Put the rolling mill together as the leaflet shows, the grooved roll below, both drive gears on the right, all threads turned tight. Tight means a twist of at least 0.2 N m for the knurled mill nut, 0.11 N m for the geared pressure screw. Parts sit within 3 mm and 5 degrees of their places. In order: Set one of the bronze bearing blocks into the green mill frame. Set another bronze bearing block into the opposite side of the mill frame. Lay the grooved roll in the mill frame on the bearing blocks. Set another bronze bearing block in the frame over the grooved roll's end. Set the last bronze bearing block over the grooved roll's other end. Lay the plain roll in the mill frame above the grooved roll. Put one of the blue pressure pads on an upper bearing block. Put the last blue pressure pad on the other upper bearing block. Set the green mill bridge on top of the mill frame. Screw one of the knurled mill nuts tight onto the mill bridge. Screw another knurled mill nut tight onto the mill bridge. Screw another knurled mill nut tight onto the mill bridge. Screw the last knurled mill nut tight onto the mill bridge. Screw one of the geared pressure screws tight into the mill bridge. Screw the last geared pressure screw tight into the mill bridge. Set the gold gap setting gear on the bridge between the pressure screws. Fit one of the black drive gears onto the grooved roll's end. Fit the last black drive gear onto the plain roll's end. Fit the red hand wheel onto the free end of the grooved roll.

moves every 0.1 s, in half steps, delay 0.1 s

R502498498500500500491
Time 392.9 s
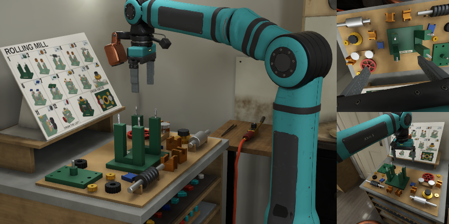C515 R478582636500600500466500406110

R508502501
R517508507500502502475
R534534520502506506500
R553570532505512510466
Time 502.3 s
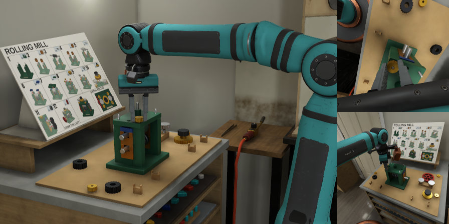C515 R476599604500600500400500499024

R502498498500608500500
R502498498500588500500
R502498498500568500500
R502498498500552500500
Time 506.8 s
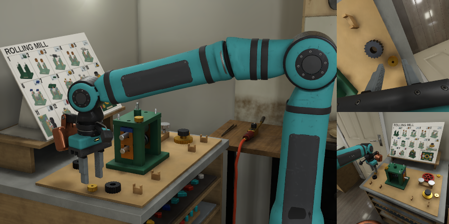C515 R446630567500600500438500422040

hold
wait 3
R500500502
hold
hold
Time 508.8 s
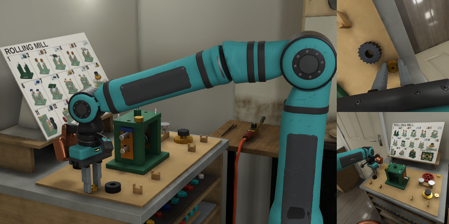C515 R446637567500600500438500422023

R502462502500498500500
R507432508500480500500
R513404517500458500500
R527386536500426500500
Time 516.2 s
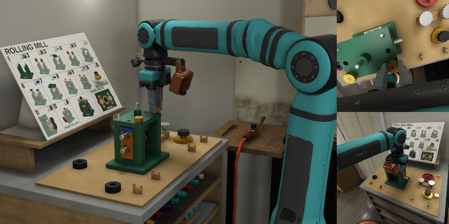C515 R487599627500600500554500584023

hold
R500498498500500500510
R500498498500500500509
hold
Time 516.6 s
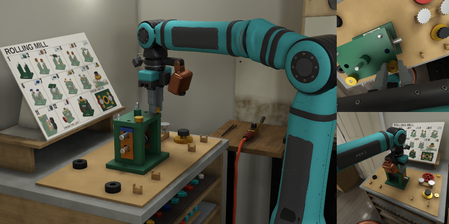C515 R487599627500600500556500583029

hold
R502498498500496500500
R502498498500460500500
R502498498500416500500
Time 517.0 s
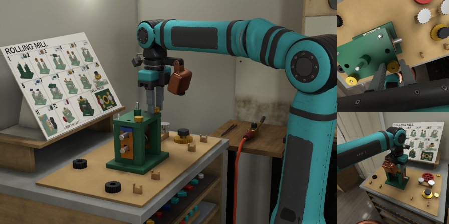C515 R487599627500600500555500583032

R502498498500380502500
R502498498500368502500
R502498498500366500500
R502498500502366500500
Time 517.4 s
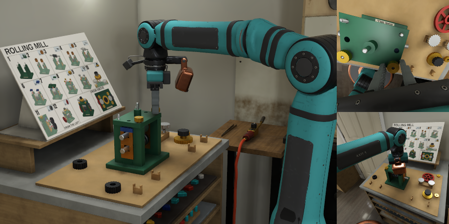C515 R487599627500600500490500600032

R502498500502366500500
R502498498500366500500
R502498498500366500500
R502498498500366500500
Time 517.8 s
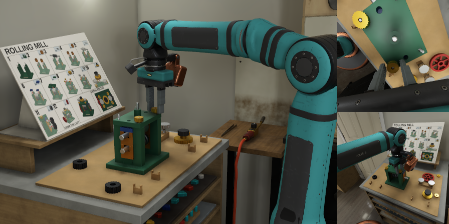C515 R487599627500600500421500562032

R502498498500366502500
R502498498500366502500
R502498498500366502500
R502498498500364500500
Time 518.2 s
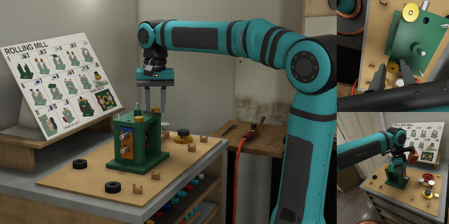C515 R487599627500600500401500486032

R502496498500364500500
R502496498500366500500
R502498500500366502500
R502498500500366502500
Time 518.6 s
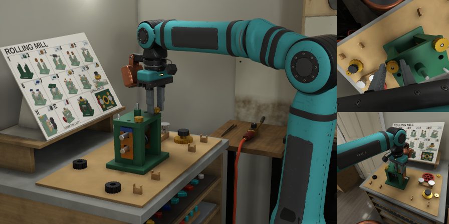C515 R487599627500600500442500418032

R502498500500366500500
R502498498500366500500
R500498498500366500500
R502498498500366500500
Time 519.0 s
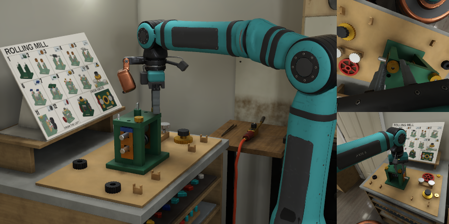C515 R487599627500600500520500402032

R502498498500366500500
R502498498500366500500
R502498498500366500500
R500496498500364500500
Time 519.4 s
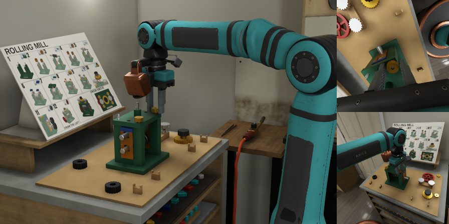C515 R487599627500600500584500446032

R502496498500364500500
R502498498500366500500
R502498500500384500500
R502498500500424500500
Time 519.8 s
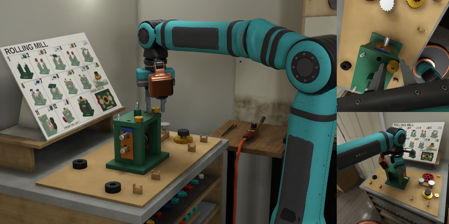C515 R487599627500600500597500524032

R500498500500464500468
hold
hold
hold
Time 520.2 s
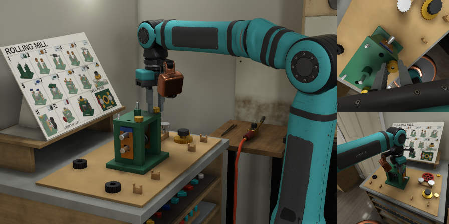C515 R487599628500600500588500547023

R502500498500518500500
R502500498500560500500
R502500498500600500500
R502500498500626500500
R502498498500634500500
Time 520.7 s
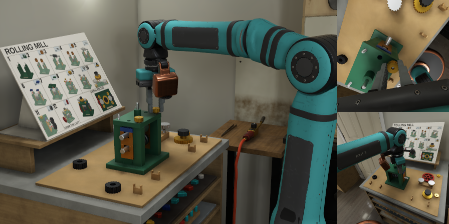C515 R487599628500600500598500521023

R502498498500636500500
R502498498500636500500
R502498498500634500500
R500498498500634500500
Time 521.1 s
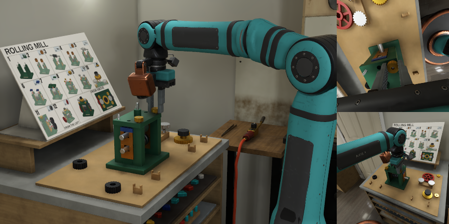C515 R487599628500600500583500444023

R500498498500634500500
R500498498500636500500
R500498498500636500500
R500498498500634500500
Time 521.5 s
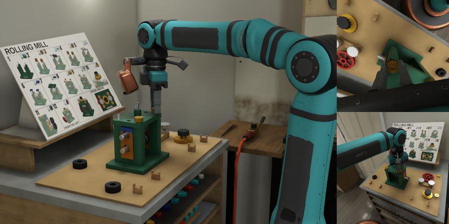C515 R487599627500600500516500401023

R500498498500634500500
R500498498500634500500
R500498498500634500500
R500498498500634500500
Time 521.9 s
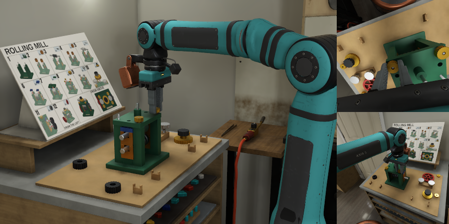C515 R487599627500600500440500420023

R500498498502634500500
R502498498502636500500
R502498498502636500500
R502498498500634500500
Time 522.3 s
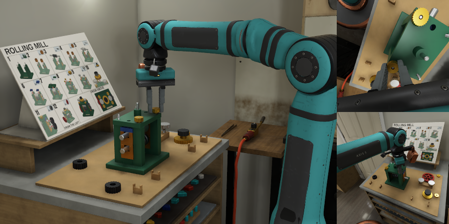C515 R487599627500600500401500489023

R502498498500634500500
R502498498500634500500
R502498498500634500500
R502498498500634500500
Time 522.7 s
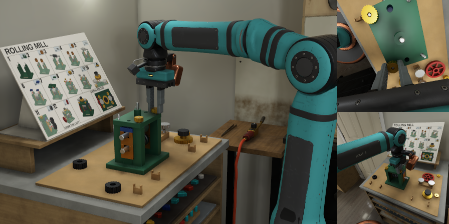C515 R487599627500600500423500564023

R502498498500634500500
R502498498500636500500
R502498498500636500500
R502498498500634500500
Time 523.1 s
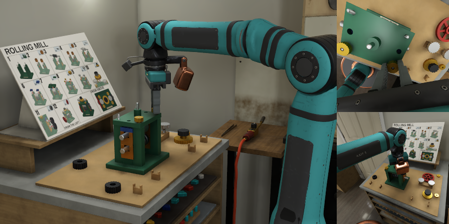C515 R487599627500600500494500600023

R502498498500602500500
R502498498500558500500
hold
hold
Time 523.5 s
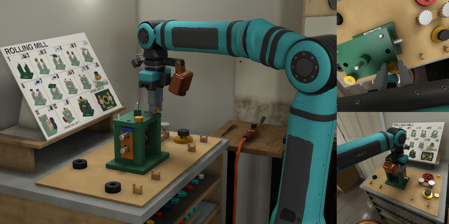C515 R487599627500600500555500583023

hold
R502498498500500500510
R502498498500500500509
R502498498500498500500
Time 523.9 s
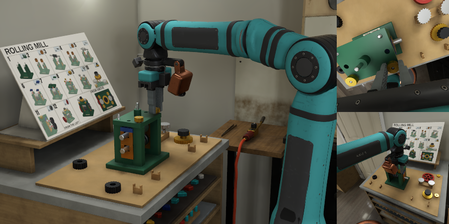C515 R487599627500600500557500582034

R502498498500468500500
R502498498500424500500
R500498498500386500500
R500498498500370500500
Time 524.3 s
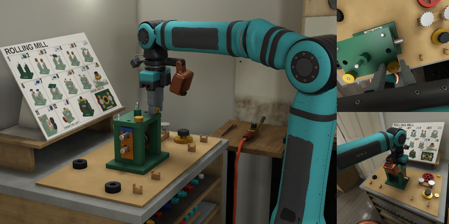C515 R487599627500600500542500591032

R500498498500366500500
R502498498500366500500
R502496498500366502500
R502496500502366502500
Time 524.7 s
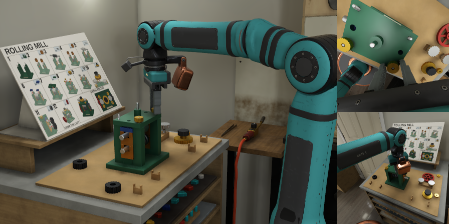C515 R487599627500600499465501594032

R502498500502366502500
R502498498502364500500
R502498498500364500500
R502498498500366500500
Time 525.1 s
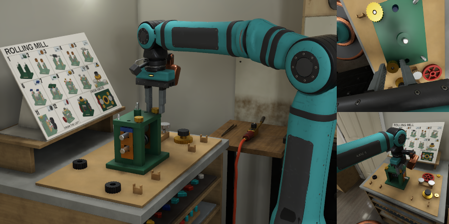C515 R487599628500600500408500539032

R502498498500366500500
R502498498500366500500
R502498498500366500500
R502498498500366502500
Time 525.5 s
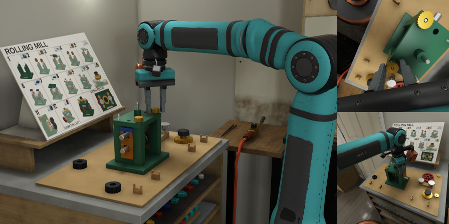C515 R487599627500600500408500460032

R502498498500366502500
R502496498500366500500
R502496500500366500500
R502498500500366500500
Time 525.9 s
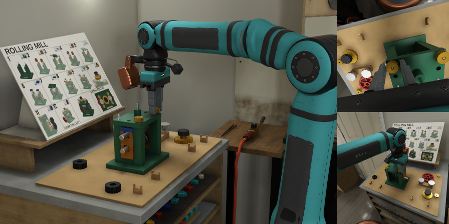C515 R487599627500600500466500406032

R502498500500366500500
R502498498500366500500
R502498498500364500500
R502498498500364500500
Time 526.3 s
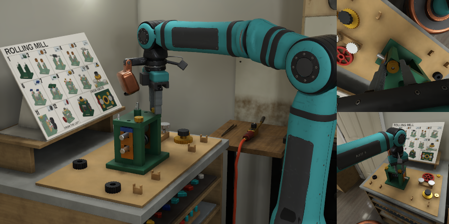C515 R487599627500600500544500410032

R502498498500366500500
R500498498500366500500
R500498498500366500500
R502498498500366500500
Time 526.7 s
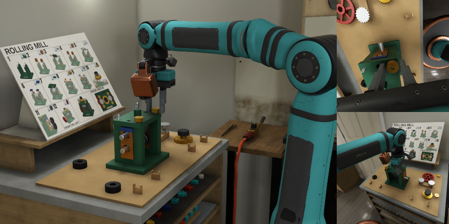C515 R487599627500600500596500471032

R502498498500376498500
R502498498500414498500
R500498500500458500468
hold
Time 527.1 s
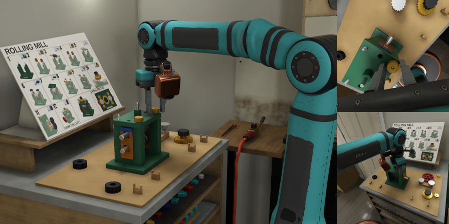C515 R487599627500600500591500542032

R502498498
hold
R502498498500510500500
R502498498500550500500
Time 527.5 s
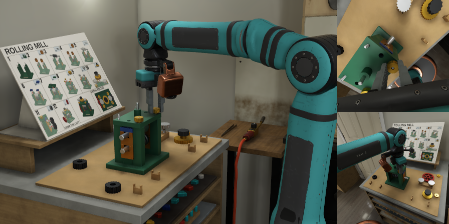C515 R487600627500600500589500546023

R502498498500592500500
R502498498500622500500
R502498498500632500500
R502498498500634500500
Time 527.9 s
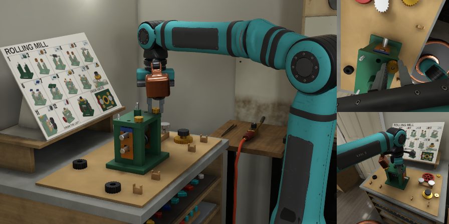C515 R487600627500600500600500495023

R502498498500634500500
R502498498500634500500
R502498498500634500500
R502498498500636500500
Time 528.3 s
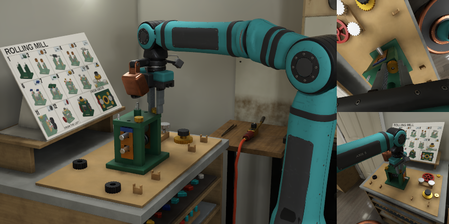C515 R487600627500600500565500424023

R502498498500636500500
R502498498500634500500
R502498498500634500500
R502498498500634500500
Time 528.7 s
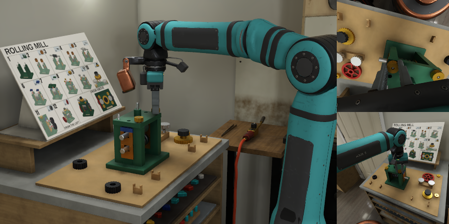C515 R487600627500600500490500401023

R502498498500634500500
R502498498500634500500
R502498498500634500500
R502498498500636500500
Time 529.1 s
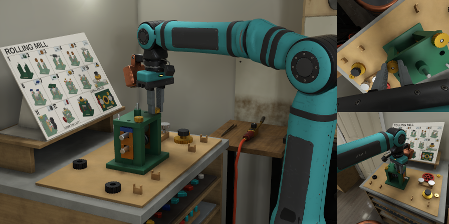C515 R487600627500600500421500439023

R502496498500636500500
R502496498500634500500
R502496498500634500500
R502496498500634500500
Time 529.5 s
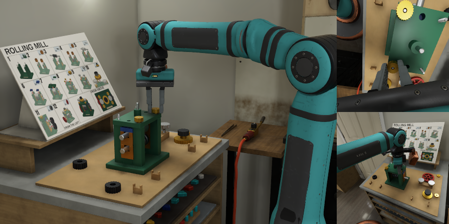C515 R487600627500600500401500515023

R502496498500634500500
R502496498500634500500
R502496498500634500500
R502496498500636500500
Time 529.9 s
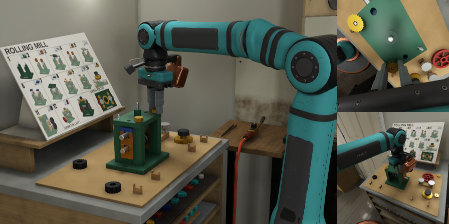C515 R487600627500600500443500582023

R502496498500636500500
R502496498500634500500
R502496498500634500500
R502496498500610500500
